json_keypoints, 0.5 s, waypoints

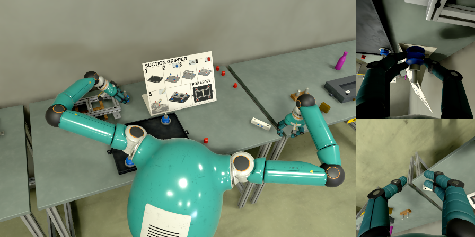R 379 -419 201, 14 1 -99, 0 100 1, 35, tips 0 -27 146, 12 25 146, -12 26 147. L 438 431 132, 46 -48 -74, 72 70 0, 32, tips 0 25 146, 12 -26 146, -12 -22 146. Base. Camera -683 -121 1242, 68 15 -72, 27 -96 6
{"right": {"points": [361.4, -420.6, 319.9, 378.6, -447.0, 200.9, 378.6, -391.8, 201.4], "thumb": [0.0, -26.7, 145.7], "index": [11.5, 25.3, 146.3], "middle": [-11.5, 25.8, 146.7]}, "left": {"points": [382.0, 489.0, 220.9, 456.1, 449.2, 131.5, 419.0, 413.3, 131.6], "thumb": [0.0, 24.6, 145.5], "index": [11.5, -26.2, 146.4], "middle": [-11.5, -22.2, 146.3]}, "base": [0.0, 0.0, 0.000]}

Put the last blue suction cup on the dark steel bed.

{"right": {"points": [361.1, -420.5, 320.0, 378.4, -446.9, 201.0, 378.5, -391.7, 201.5], "thumb": [0.0, -26.1, 145.9], "index": [11.5, 26.0, 146.2], "middle": [-11.5, 26.0, 146.6]}, "left": {"points": [381.8, 489.2, 221.0, 450.8, 444.4, 131.7, 424.1, 418.6, 131.7], "thumb": [0.0, 14.4, 142.6], "index": [11.5, -17.7, 144.4], "middle": [-11.5, -15.2, 144.3]}, "base": [-3.9, -21.1, 0.236]}
